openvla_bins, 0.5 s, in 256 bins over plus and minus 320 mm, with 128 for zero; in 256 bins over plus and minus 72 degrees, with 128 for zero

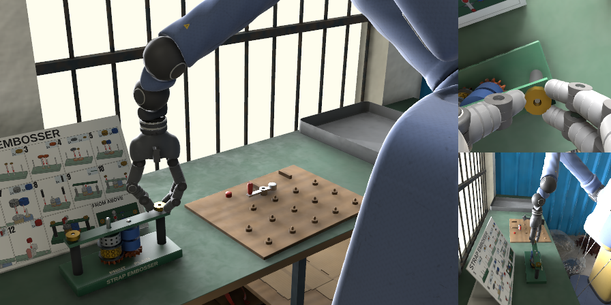R -164 115 1312, 0 92 39, 98 -8 19, 18, tips 0 -21 176, 15 20 178, -15 20 178. Camera 1581, 0 -92 -40

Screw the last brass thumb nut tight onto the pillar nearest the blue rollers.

128 128 129 129 217 166 5 128 128 128 128 128 128 128 128 128
